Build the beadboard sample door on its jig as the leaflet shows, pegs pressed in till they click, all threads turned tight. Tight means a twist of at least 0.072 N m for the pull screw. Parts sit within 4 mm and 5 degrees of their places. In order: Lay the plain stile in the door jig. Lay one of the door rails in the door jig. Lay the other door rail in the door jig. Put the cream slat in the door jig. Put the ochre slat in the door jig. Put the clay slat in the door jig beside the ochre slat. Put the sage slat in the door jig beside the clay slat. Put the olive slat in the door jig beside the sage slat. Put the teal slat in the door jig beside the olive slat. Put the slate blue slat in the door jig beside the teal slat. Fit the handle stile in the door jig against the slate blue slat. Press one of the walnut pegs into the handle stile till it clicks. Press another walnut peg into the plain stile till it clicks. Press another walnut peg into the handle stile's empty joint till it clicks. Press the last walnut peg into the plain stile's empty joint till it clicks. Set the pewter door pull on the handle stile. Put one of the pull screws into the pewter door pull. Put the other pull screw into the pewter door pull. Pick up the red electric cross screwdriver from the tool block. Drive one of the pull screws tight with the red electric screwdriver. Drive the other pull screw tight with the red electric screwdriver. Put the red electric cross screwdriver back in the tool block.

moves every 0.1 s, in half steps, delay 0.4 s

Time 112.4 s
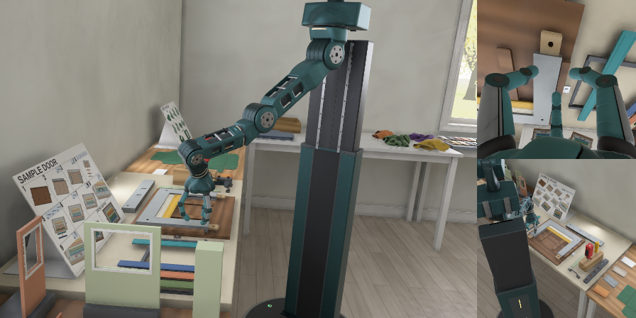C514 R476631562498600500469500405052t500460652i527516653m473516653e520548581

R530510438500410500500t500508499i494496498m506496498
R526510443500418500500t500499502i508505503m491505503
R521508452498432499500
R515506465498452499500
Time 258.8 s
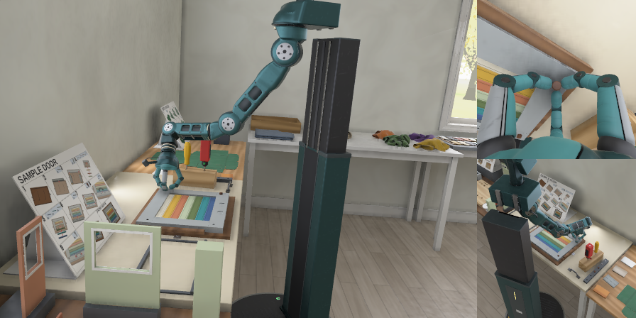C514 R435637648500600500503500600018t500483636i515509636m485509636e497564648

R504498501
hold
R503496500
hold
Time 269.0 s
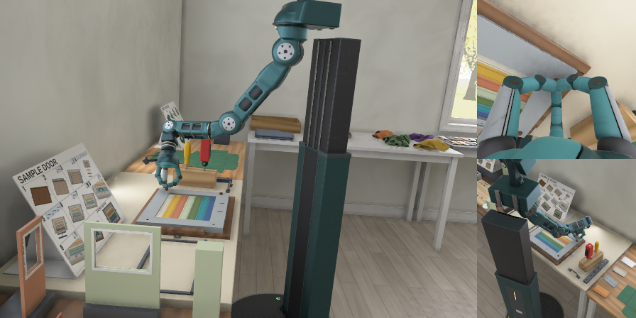C514 R435635648500600500503500600000t500493636i506504637m492505636e497564648

Rm523487477
hold
R500516500
R498512499
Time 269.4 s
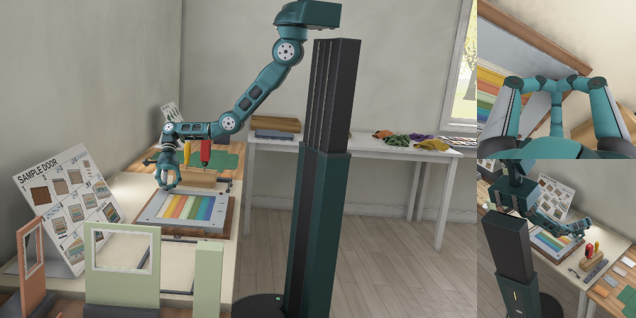C514 R435637648499600500503500600000t500494635i505503636m494504636e497563648

R500504500
R500490506498502499500
R500472516498506499500
R501448533497512497500
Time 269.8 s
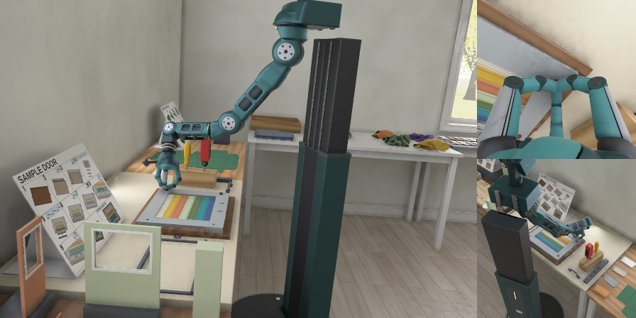C514 R435637648499600500503500600000t500494635i505503636m494504636e497563648

R502430552497518497500
R501418572495522496500t500510490i484491483m516491484
R501414586495526493500t500497498i499499495m501499495
R501412594494530492500t500487502i510506500m490506500
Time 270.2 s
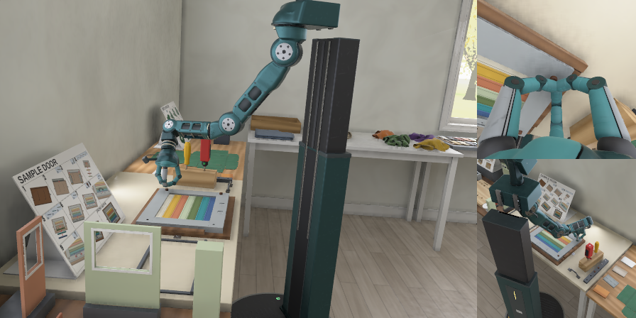C514 R435633650500600499506501600000t500494636i505503637m494503636e498564649

R501412596494532492500t500487503i512507501m489506501
R502416600492532491500t500490502
R507422604494532489500
R513436610492532488500i502501500
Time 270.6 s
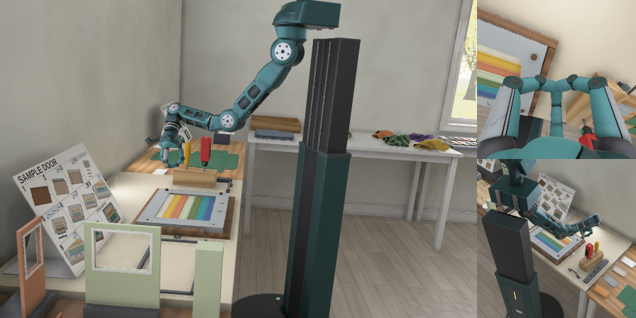C514 R436616665503600496523504597000t500492634i506504635m493504635e498562656

R519456612491532489500
R529484613491532489500
R537512610494532489500
R549542596498532490500
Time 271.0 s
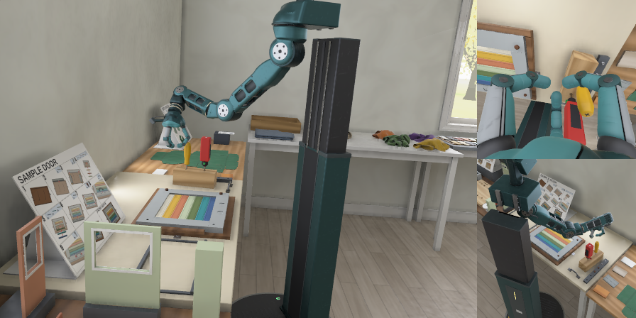C514 R437599686508599489545506589022t500481637i517510637m484510637e494554669

R559566578502532494500
R570584556510530501500
R578592539516530503500
R582596524522530506500
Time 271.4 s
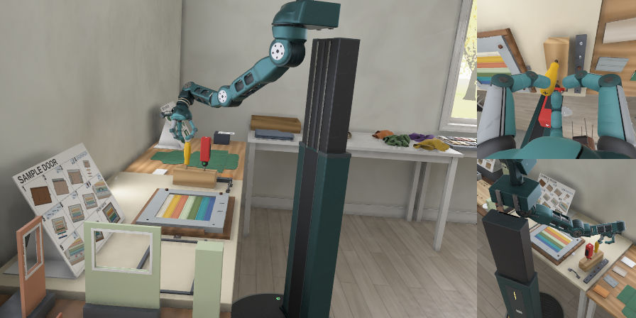C514 R444598709512597480565507576023t500480636i517510637m483510637e494541685

R583594514523530507500
R574590504520526507500
R559580496517522507500
R540562490513514506500
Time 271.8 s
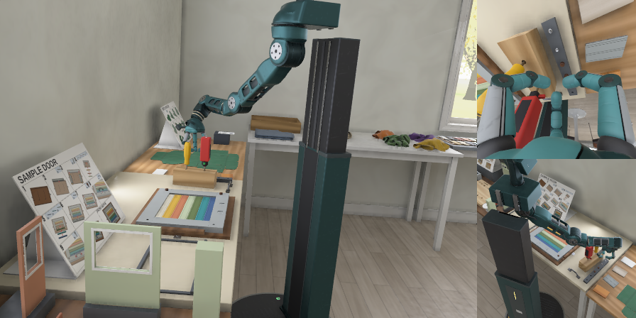C514 R459615720508598485580503559023t500480636i517510637m483510637e505548688

R526546486507510504500
R511526488
R502514491
R500506494
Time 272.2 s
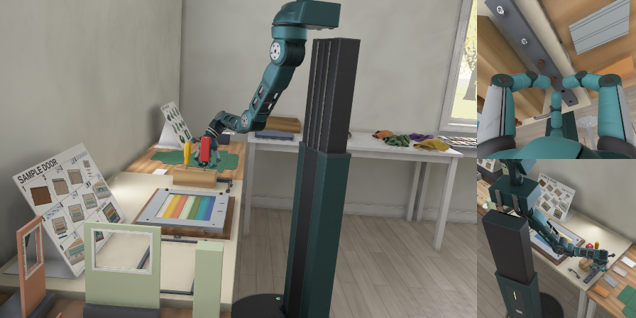C514 R473633721501600497590500544023t500480636i517510637m483510637e520564676

hold
R498500499
hold
hold
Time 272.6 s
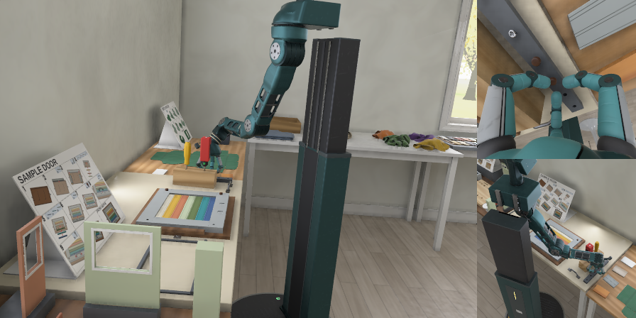C514 R475638719500600499591500542023t500480636i517510637m483510637e524568671

hold
R500504497
R498508496
R498512493502500501500
R498514493
R500516494
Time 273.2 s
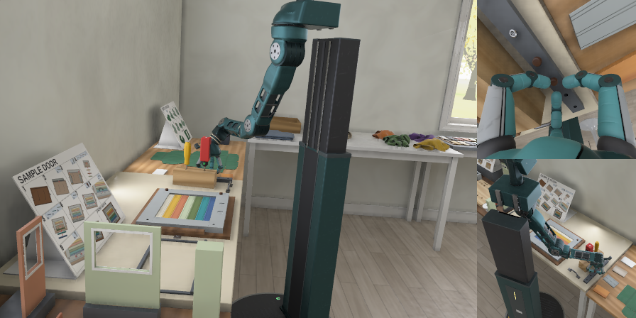C514 R475638719500600499591500542023t500480636i517510637m483510637e524568670

R498514499
R500510500
R499508502
hold
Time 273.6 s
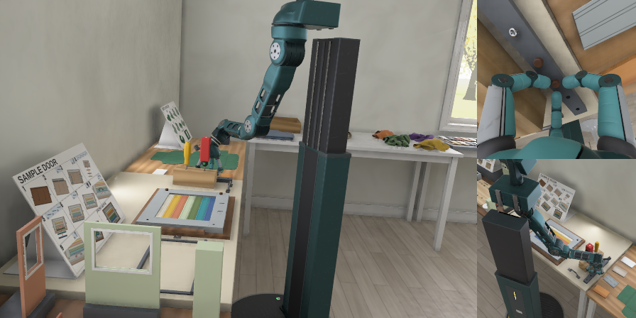C514 R475640718500600500591500542023t500480636i517510637m483510637e524569670

R500504500
hold
Rt500503500i498499500m502499500
Rt500505500i496498500m504498500
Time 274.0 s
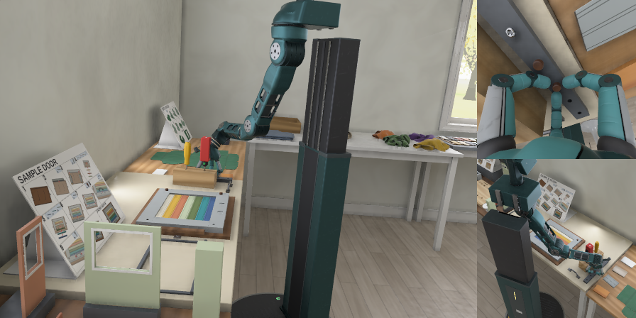C514 R474642717499600500591501542022t500480636i517510636m483510636e523568670

hold
Rt500504501i496498501m504498501
Rt500503501i496498501m504498501
Rt500504501i496498501
Rt500499500i499500500m501500500
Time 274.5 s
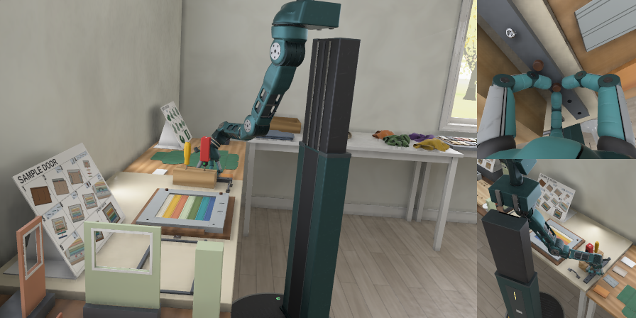C514 R474642718499600500591501542019t500483636i516509636m485509636e523568670

Rt500501498i497499497m503499497
Rt500503497i495497496m505497496
Rt500505496i493496495m507496495
Rt500504497i494497496
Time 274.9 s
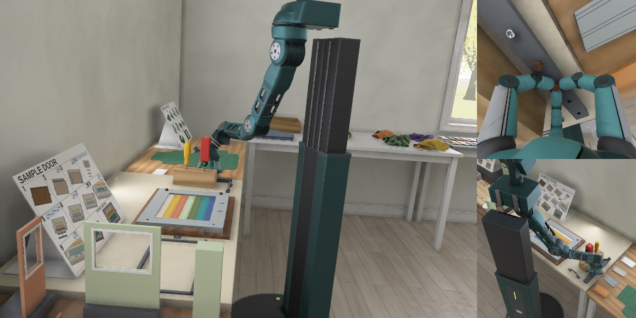C514 R474642718499600500591501542011t500487637i512507637m488507637e523568670

Rt500504498m506497497
R501502498
Ri495497497
hold
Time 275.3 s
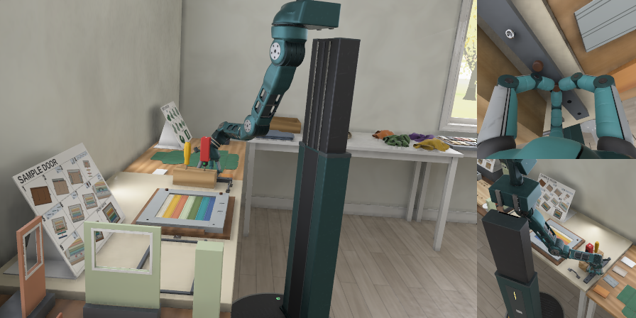C514 R474643718499600500591501542009t500487635i511506635m489506635e523568670

hold
R501498498
R501494498
R500484503
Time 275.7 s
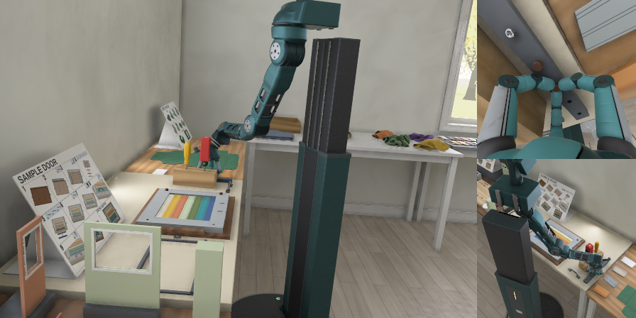C514 R474643718499600500591501542009t500487635i511506635m489506635e523568670

R500476506
R506470508
R518466510499498502500
R539466505497494503500
R559470496497492503500
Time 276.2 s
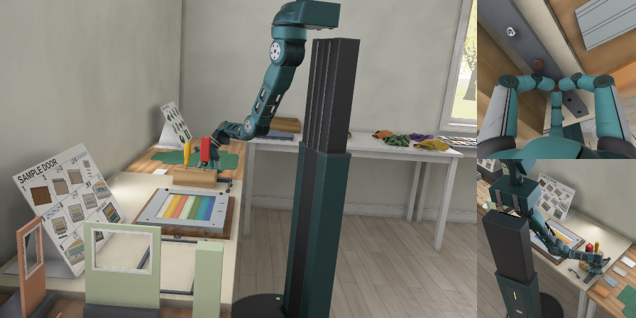C514 R474641718499600500591500542009t500487636i511506635m489506636e524569670

R579476473498486506500
R590480451499482507500
R586488423500476506500
R569492403503472503500
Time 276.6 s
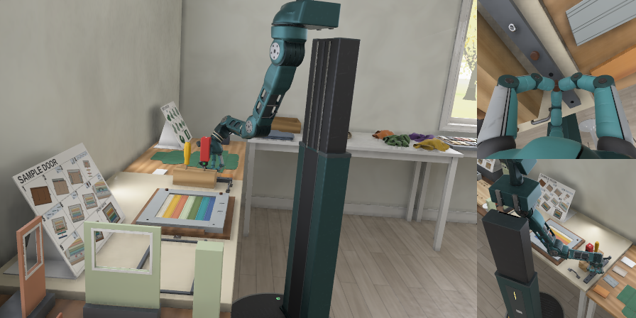C514 R478634719498600499590502543009t500487636i511506636m489506636e526570669

R546498386503470500500
R527504375504468498500
R510506370504464495500
R500504370502462494500
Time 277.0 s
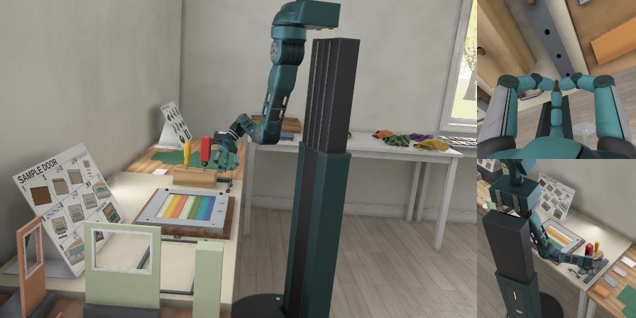C514 R495630710494600499584506554009t500487636i511506636m489506636e536575658

R489502370501462493500
R486502371501460493500
R480502371500458494500
R479502372497458495500
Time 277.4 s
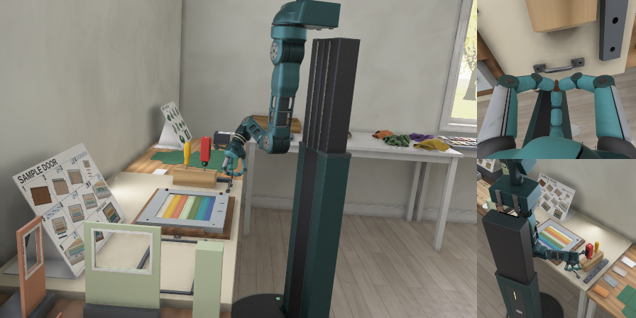C514 R501630685494600501569503572009t500487636i511506636m489506636e543579637

R477502371495458496500m505496496
R479500370495458496500
R480500368496458499500
R481500369496460499500
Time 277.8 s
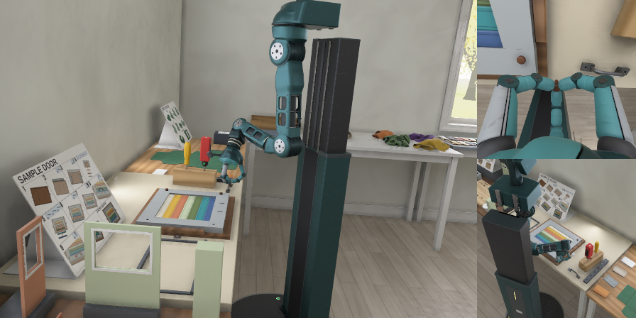C514 R499630658499600502546499589009t500487636i511506636m489506636e553578626

R483502368496460499500
R484502366494460500500
R486504368496462502500
R488504368496462502500
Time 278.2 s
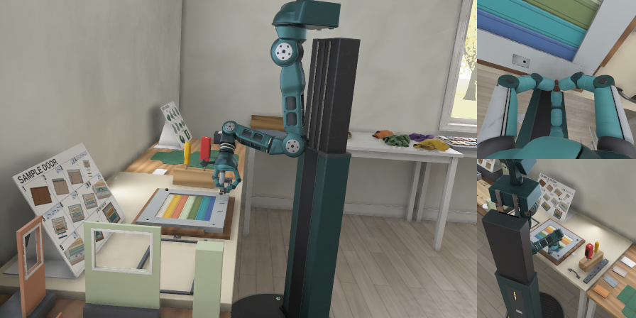C514 R494631631502600501517498599009t500487636i511506636m489506636e559577631

R490504366496462502500
R490506369496464502500
R491506380497468503500
R492504400499472502500i495496497m505496496
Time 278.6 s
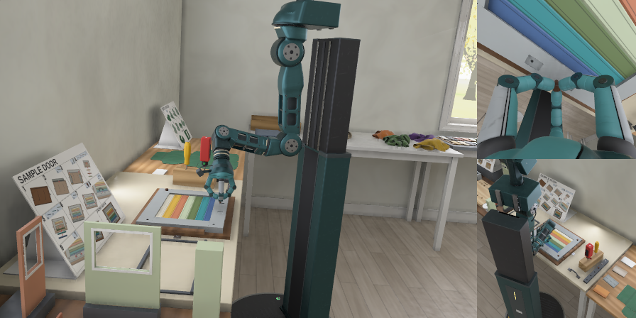C514 R491631605502600501488499599009t500487636i511506636m489506636e552579637

R492502427497480500500
R494502452497486500500
R497500476
Ri495496497m505496496
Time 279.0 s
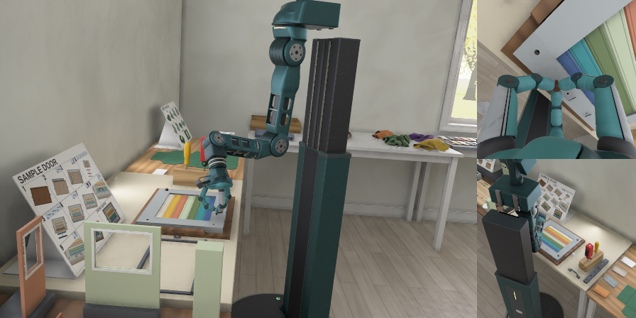C514 R489632579500600501463499593009t500487636i511506636m489506636e538579631

Ri495496497m505496496
Ri495496497m505496496
Ri495496497m505496496
R500504500m505496496
